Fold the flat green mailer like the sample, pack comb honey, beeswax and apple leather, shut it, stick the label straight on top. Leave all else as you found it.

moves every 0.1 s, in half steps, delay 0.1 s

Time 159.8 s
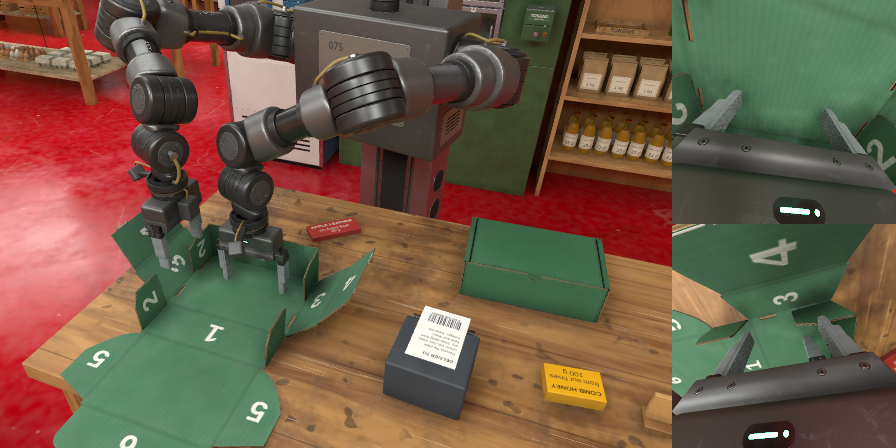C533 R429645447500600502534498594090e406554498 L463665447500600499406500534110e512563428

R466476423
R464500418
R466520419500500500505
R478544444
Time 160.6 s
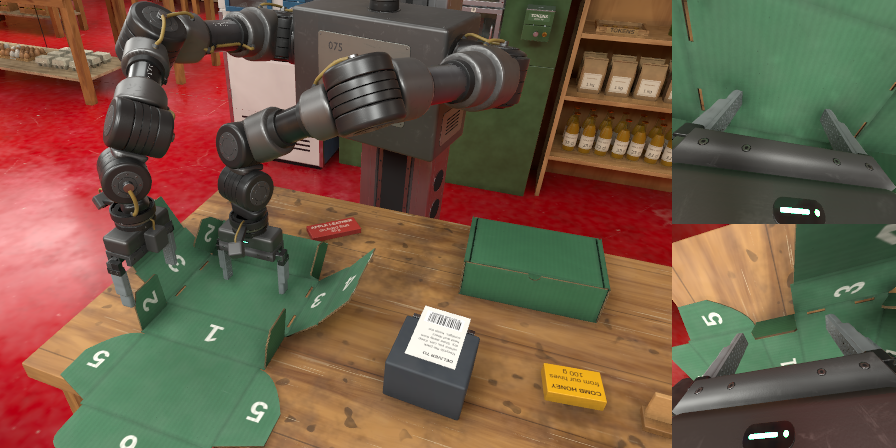C533 R421649428500600501534500594109e420560486 L463665447500600499406500534110e512563428

hold
hold
R504500516
R511494534
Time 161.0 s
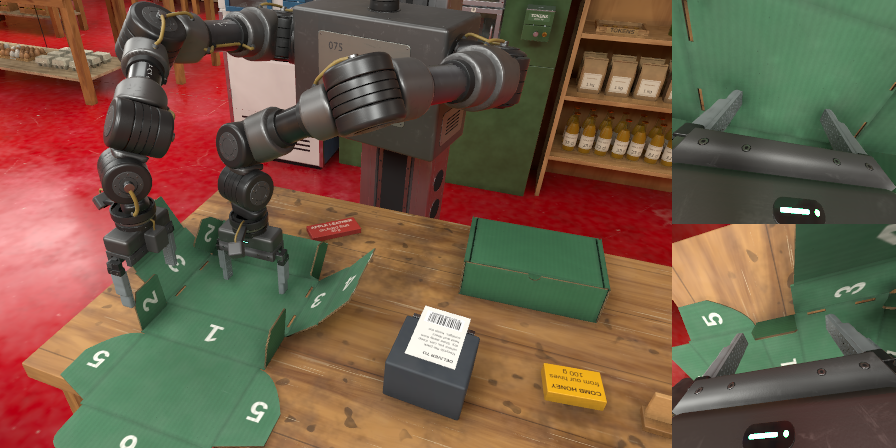C533 R421649428499600500534500594109e419560486 L463665447500600499406500534110e512563428

R514484548
R517478554
R520480561509500496500e473470530
R522488567519500493500
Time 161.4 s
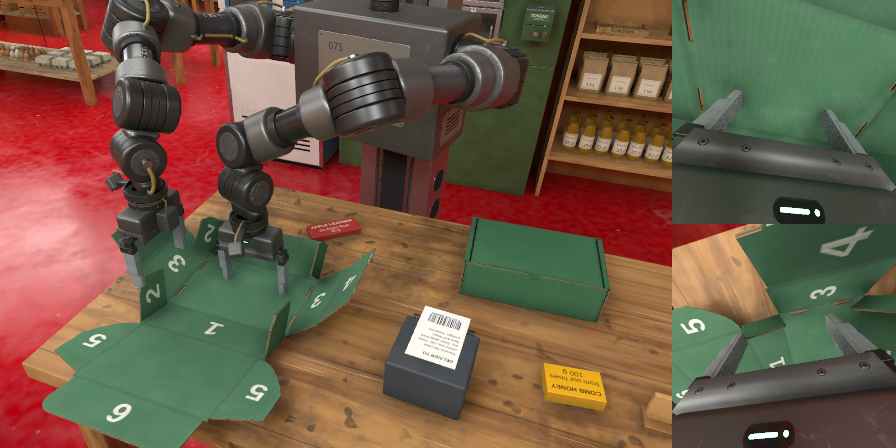C533 R424644437499600498534502594110e411555493 L463665447500600500406500534110e512563428

R524496568530498488500
R525504565535498486500e517492489
R523514560537496485500e527492481
R520520552536496488500
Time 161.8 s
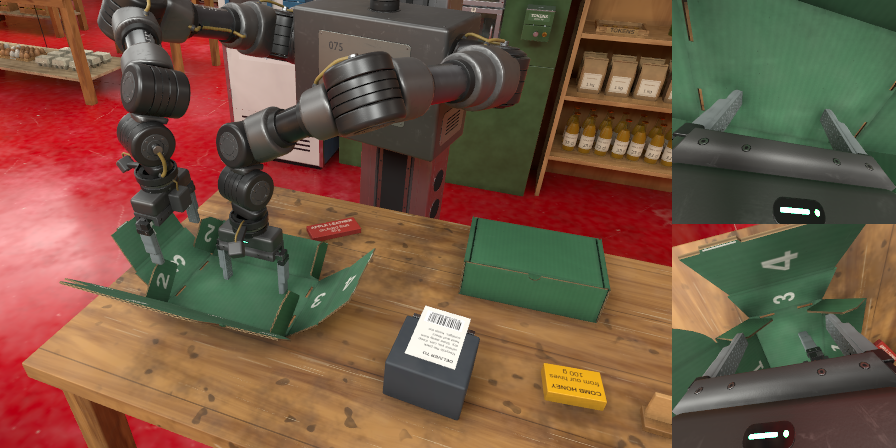C533 R429640450505599513533486593109e410550496 L463665447500600499406500534110e512563428

R516528541526496490500
R512532530517498493500
R505530519
hold
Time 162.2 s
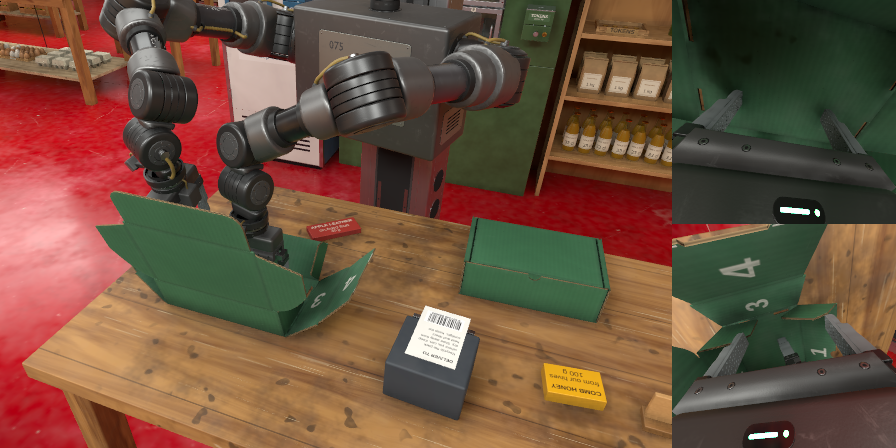C533 R433642458508597524531475592107e411549495 L463665447500600499406500534110e512563428

hold
hold
R497530499493500503500
R498540501479500506494
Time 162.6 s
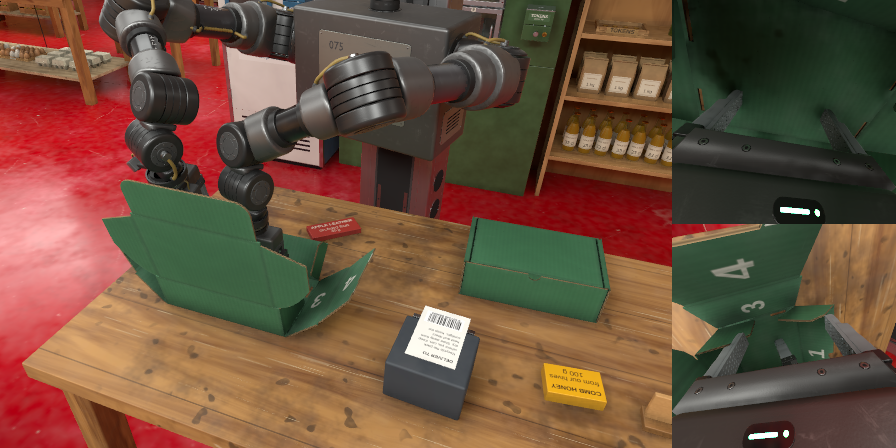C533 R433642459508597525531474592107e411550495 L463665447500600499406500534110e512563428

R497538499
R495528491499500498487
R493522483507500497500
R493522477504500499492
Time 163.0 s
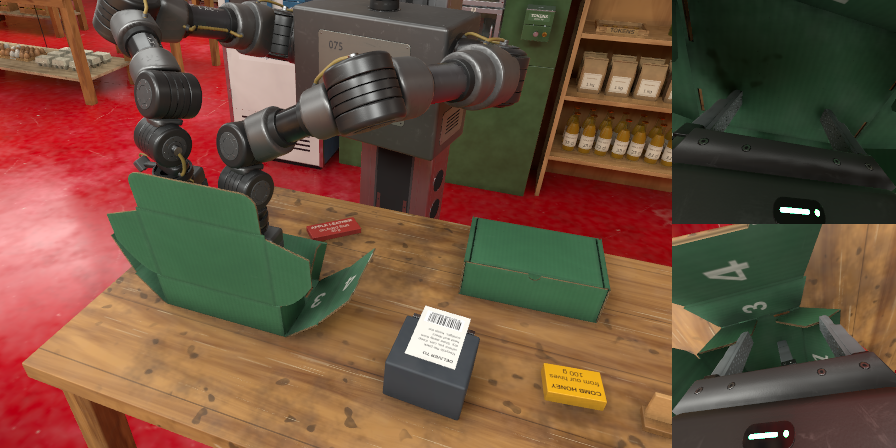C533 R433645459506598516532483593092e406551499 L463665447500600499406500534110e512563428

R490524474502500499500
R487526473502502499485
R488528470502504499500
R490530474501506502484
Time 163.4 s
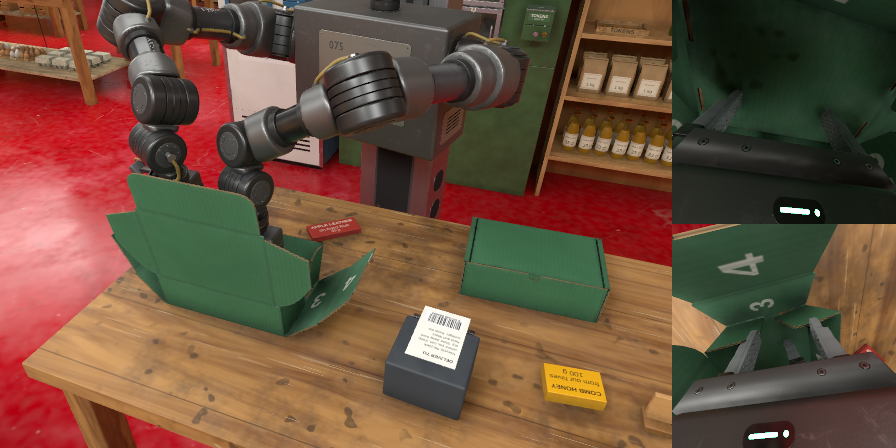C533 R432645456506598518532481593066e409552496 L463665447500600499406500534110e512563428

R488534475497506503500
R490532480498506501486
R491532482498506501500
R493526488
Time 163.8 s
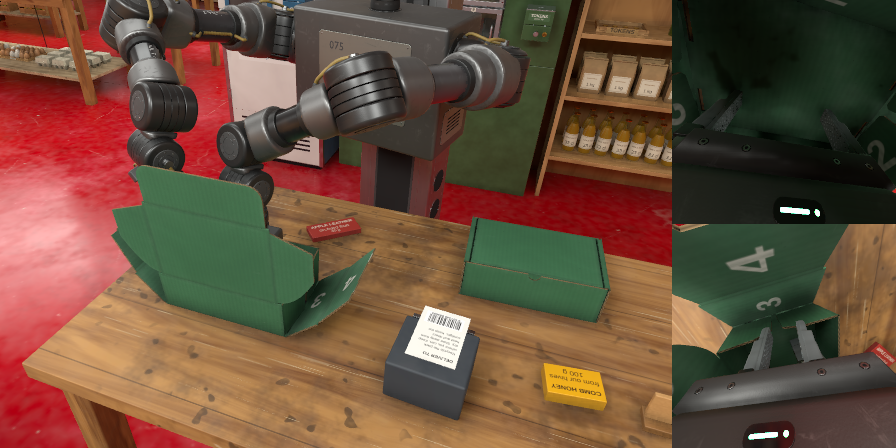C533 R431647453506598516535483592033e410553495 L463665447500600499406500534110e512563428

hold
hold
L513482495
L525434492e538438481
L527390485503498507500e559408475
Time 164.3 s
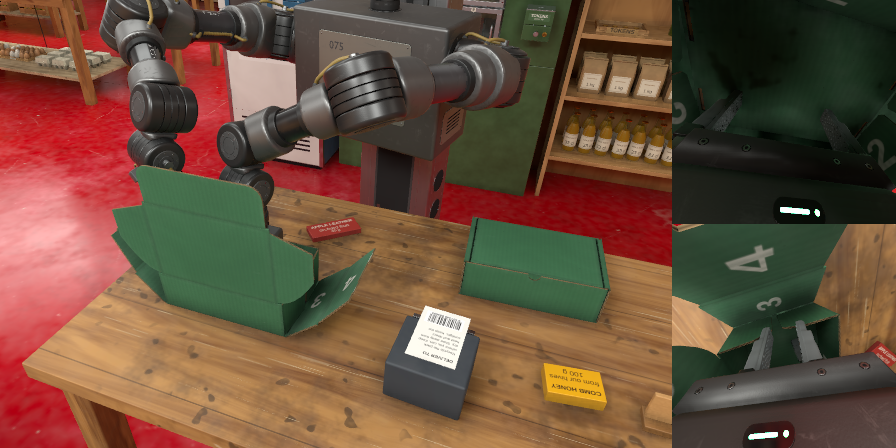C533 R431648453505599516536483592033e410554494 L465664447500600499406501534110e512562427

R497524497498500501500 L529376487503498514465e576404470
L540382482503498518500e599414462
R496524495 L554398474504500522500e619432454
L577426466505500524500e642454445
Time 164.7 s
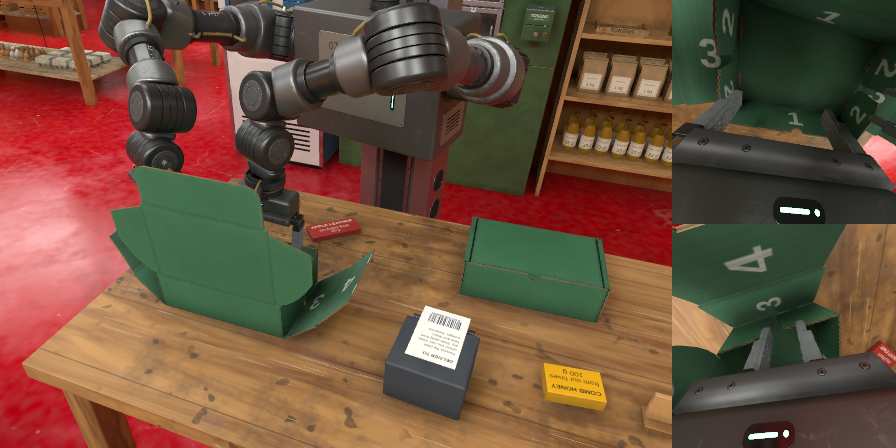C533 R431647452505599516536484592034e410554495 L471641444492600500406492533105e527544421

L597454458505498524500
L609478455504498522500
L610492453504498522500
L610498453505498524500e689530472
